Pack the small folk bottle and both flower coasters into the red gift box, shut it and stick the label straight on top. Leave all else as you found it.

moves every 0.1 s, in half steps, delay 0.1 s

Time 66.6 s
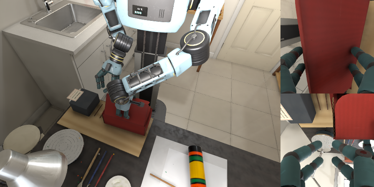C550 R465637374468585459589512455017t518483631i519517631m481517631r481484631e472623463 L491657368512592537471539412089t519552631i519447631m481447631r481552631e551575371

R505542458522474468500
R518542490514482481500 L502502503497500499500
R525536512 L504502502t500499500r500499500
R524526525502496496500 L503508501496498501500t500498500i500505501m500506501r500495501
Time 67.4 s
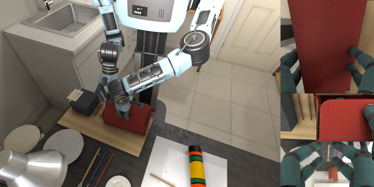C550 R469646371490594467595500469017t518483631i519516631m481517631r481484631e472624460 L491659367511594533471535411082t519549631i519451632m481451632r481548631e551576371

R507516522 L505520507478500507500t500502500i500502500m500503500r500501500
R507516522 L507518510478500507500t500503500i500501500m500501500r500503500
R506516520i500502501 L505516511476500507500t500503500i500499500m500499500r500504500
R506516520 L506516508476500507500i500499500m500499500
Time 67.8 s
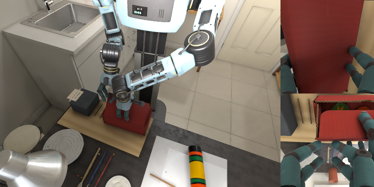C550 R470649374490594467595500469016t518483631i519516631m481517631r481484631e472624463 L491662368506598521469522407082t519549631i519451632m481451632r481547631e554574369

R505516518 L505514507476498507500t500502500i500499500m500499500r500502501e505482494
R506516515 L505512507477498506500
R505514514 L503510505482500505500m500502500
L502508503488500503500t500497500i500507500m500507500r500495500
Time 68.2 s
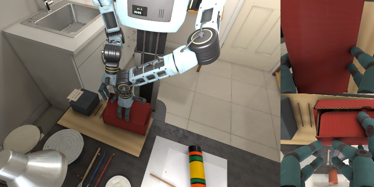C550 R471651376490594467595500469017t518483631i519516631m481517631r481484631e471623467 L491665369502600507469508405088t519552632i519448631m481447631r481550631e556571368

R502506506i500502500 Lt500495501i500510501m500511501r500492501
L503502501m500510501
hold
Lt500498500i500503500m500503500r500495500
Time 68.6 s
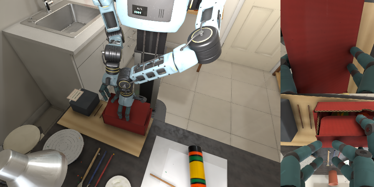C550 R471652377490594467595500469017t518483631i519516631m481517631r481484631e471623468 L491665369501600502469502405082t519550632i519452632m481452632r481549632e556570368

Lt500499500i500499500m500501500r500497500
R502502506i500502501 Lt499500500m500499500r500499500
R505506507 L502496503t500499500i500501500m500501500
R507512510 L503488505t500501500i500501500m500500501r500501500
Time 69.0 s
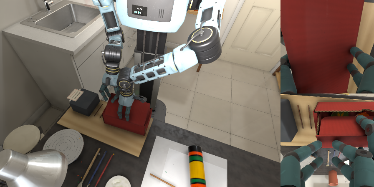C550 R471652377490594467595500469018t518483631i519517631m481517631r481484631e471623468 L492665369501600502469502405085t519551632i519450632m481450631r481550631e556570368

R507518514 L505470507t500503500i500499500m500499500r500503500
R507524517 L508454504501500502500t500507500i500494500m500493500r500508500
R506530520 L514442500504500509500t500511500i500484499m500485499r500515500
R507534517 L524444496507500522500t500511500i500486500m500484499
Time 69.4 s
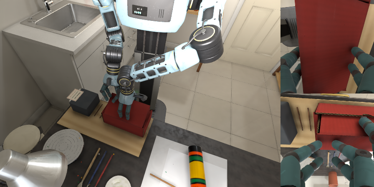C550 R472655379490594467595500469017t518483631i519516631m481517631r481484631e471623471 L492661370500600502469502405093t519556632i519446632m481445631r481555631e559567367

R507536517 L538460491512500538500m500491500
R506534515 L547478487516500552500i500497500m500498500e641500493
R506534513 L556492486519500560500t500501499e658516508
R504532509 L559498484520500564500e661532526
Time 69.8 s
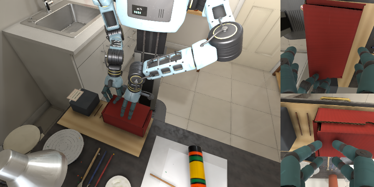C550 R473660381490594467595500469018t518483631i519517631m481517631r481484631e470622474 L496655368484598507469502405111t519565632i519434631m481433631r481565631e573565365

R502528506 L559502484519498567500e656548544
R502526506 L558504482518498565500t500501500e642558558
R501522504 L554504483516498559500e613564563
L545504484514498549500e583556557
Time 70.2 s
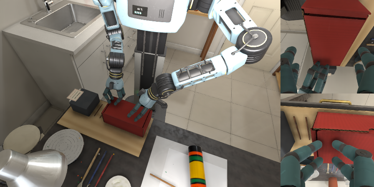C550 R473665382490594468595500469018t518483631i519517631m481517631r481484631e470622476 L506655366447583519468501405111t519566631i519434631m481434631r481566631e602574372

R499502503 L529502490507498532500e550540541
R497490502 Le525522522
R492474503e509500499 L503500498500500507500
R489464505i500501500
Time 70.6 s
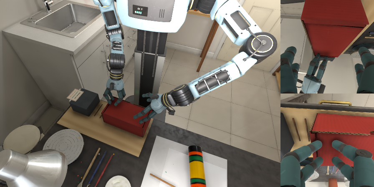C550 R473665382490594468595500469018t518483631i519517631m481517631r481484631e470622476 L510655364433571522469500405111t519566631i519434631m481434631r481566631e609579378

R492470506500502500500i500499500
R495482503
hold
hold
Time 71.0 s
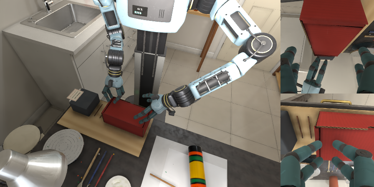C550 R472661383490594468595500469018t518483631i519517631m481517631r481484631e471622476 L510655364433571522469500405111t519566631i519434631m481434631r481566631e609579378

hold
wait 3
R497500502
L499500503
hold
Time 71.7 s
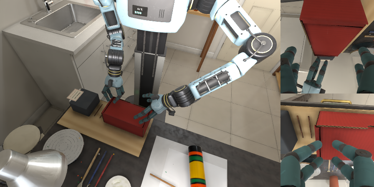C550 R472661382489594468595500469018t518483631i519517631m481517631r481484631e471622475 L510655364433571522469500405111t519566631i519434631m481434631r481566631e609579378

hold
hold
R490488507501500497500t500492500i500509500m500509500r500491501 Lt500491500i500508500m500508500r500492500
R478476510500500493500t500483500i500517500m500517500r500482501 Lt500488500i500512500m500512500r500488500
R452472518500498483500 Lt500489500m500511500r500489500
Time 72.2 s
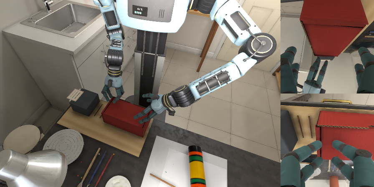C550 R472661382490594468595500469020t518482631i519518632m481518631r481483631e471622475 L510655364433571522469500405111t519564631i519436632m481436631r481564631e609579378

R428478525501498473500r500489500 Lt500489499i500510499m500510499r500489499
R397490534501498463500 Lt500489500i500510500m500511500r500489500
R375500540502498457500e455502509 Lt500488500i500511500m500511500r500489500
R361508544503496454500e448504499 Lt500488500i500511500m500512500r500488500
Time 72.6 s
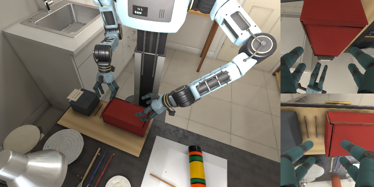C550 R460657387505595469594485469051t518466631i519533631m481533631r481467631e465622478 L510655364433571522469500405080t519547631i519451631m481451631r481548631e609579378

R355512546503496452500e439504486 Lt500488500i500511500m500511500r500489500
R352514546502496453500e428504476 Lt500488500i500511500m500511500r500489500
R352516546502498453500e417502467 Lt500495500i500511500m500512500r500488500
R352518546502498453500e396494472 Lt500495500i500510500m500506500r500495500
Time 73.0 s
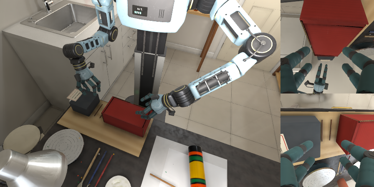C550 R437660394531591471588461471052t518466631i519534631m481534631r481466631e454623476 L510655364433571522469500405053t519532631i519463632m481464631r481536631e609579378

R355520543502498453500e371478482 Lt500496500i500505500m500505500r500495500
R364520542501498456500e357462493 Lt500497499i500503499m500504499r500496499
R375518537500500461500e367454489 Lt500491498i500513497m500515497r500484497
R399518533500502468500e397460484 Lt500497500i500506499m500505499r500495499
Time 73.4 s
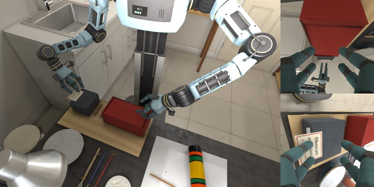C550 R418663400552581473577442472052t518466631i519534631m481534631r481466631e439620473 L510655364433571522469500405042t519529631i519470631m481470631r481530631e609579378

R423514526501502477500e425466479 Lt500501500i500499500m500499500r500501500
R455510516501502487500e454478486 Lt500504501i500495501r500506501
R480504509 Lm500496501
hold
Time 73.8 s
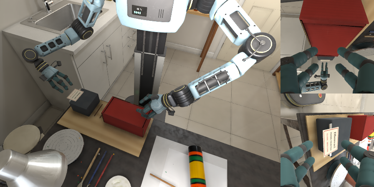C550 R403665404564572473566431472052t518466631i519534631m481534631r481466631e424614470 L510655364433571522469500405037t519527631i519474631m481474630r481526630e609579378

hold
R501500502
hold
hold
hold
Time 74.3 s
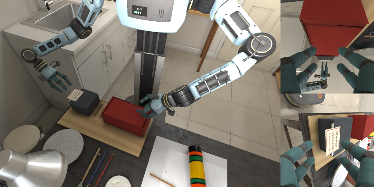C550 R402666404564572473566431471052t518466631i519534631m481534631r481466631e423614470 L510655364433571522469500405039t519528631i519472631m481472631r481528631e609579378

hold
R504498502
L504498502
R503500501
R503500501
hold
L501500502
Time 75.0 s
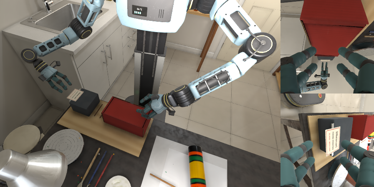C550 R403666404564572473566431471052t518466631i519534631m481534631r481466631e423614471 L510655364433571522469500405039t519528631i519472631m481472631r481528631e609579378

hold
Re489492505
Re470476520
R501498502e453458530
Re442446535
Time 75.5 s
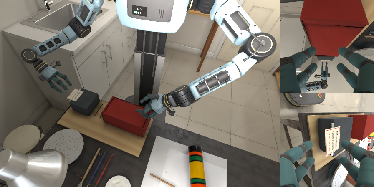C550 R403666404564572473566431471052t518466631i519534631m481534631r481466631e420611473 L510655364433571522469500405039t519528631i519472631m481472631r481528631e609579378

R506502501t500505500i500495500m500495500r500505500e448448526
R513514498e466468511
R524526493499498498500t500505500i500495500m500495500r500505500
R533536487t500505500i500494500m500495500r500506500
